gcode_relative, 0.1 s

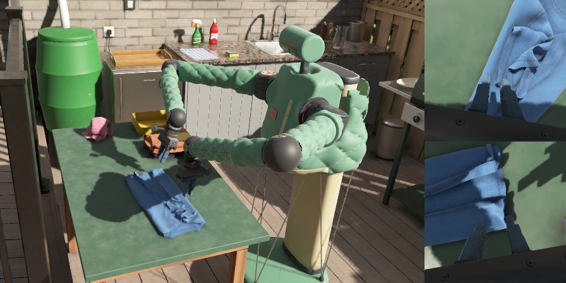R 652 -178 885, 35 0 -94, 7 -100 2, 33. L 629 101 865, 11 3 -99, 96 26 11, 18. Base. Camera 1232 1521 1856, -40 -81 -44, -91 41 7

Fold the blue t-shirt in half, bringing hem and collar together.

T1 G91 G1 X-0.6 Y0.1 Z-0.2 A0.3 B0.4 C-1.4 S33.0
T2 G91 G1 X0.1 Y-0.8 Z9.8 A0.0 B0.9 C-1.4 S17.5
